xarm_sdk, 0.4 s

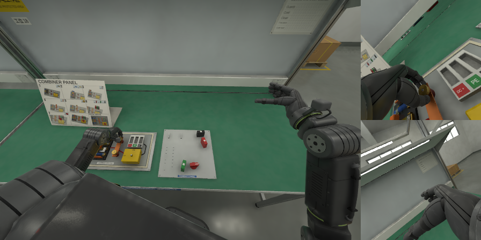R 539 -108 1281, 42 87 -26, 91 -41 9, 81, tips 13 -10 103, 18 89 104, 3 90 105, -11 90 102, -24 88 86. L 358 502 905, 0 0 -100, -91 -42 0, 22, tips 13 -22 105, 20 -56 106, 6 -57 105, -9 -34 55, -18 -33 50. Base. Camera 124 29 1548, 59 23 -77, 37 -93 0
right.set_servo_cartesian([538.8, -107.6, 1281.3, 159.8, -74.2, 85.0])
right.set_gripper_position(850)
right.move_thumb(12.5, -10.3, 103.3)
right.move_index(17.8, 89.0, 104.3)
right.move_middle(3.3, 89.6, 105.3)
right.move_ring(-10.5, 89.9, 102.2)
right.move_little(-23.6, 87.8, 85.8)
left.set_servo_cartesian([358.3, 502.2, 904.8, 179.9, -0.1, -65.2])
left.set_gripper_position(234)
left.move_thumb(12.7, -21.5, 104.8)
left.move_index(20.1, -55.8, 105.8)
left.move_middle(5.5, -56.8, 105.3)
left.move_ring(-8.5, -34.0, 55.4)
left.move_little(-18.1, -33.1, 50.3)
base.move(0.0, 0.0, 0.0)

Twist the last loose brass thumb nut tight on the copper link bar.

right.set_servo_cartesian([538.7, -107.5, 1281.4, 159.6, -74.2, 85.2])
left.set_servo_cartesian([358.2, 502.2, 904.8, 179.9, -0.1, -65.2])
left.set_gripper_position(28)
left.move_thumb(15.8, -51.1, 92.3)
left.move_index(18.1, -39.2, 99.9)
left.move_middle(4.5, -42.1, 99.2)
left.move_ring(-8.5, -34.0, 53.4)
left.move_little(-17.6, -33.1, 48.3)
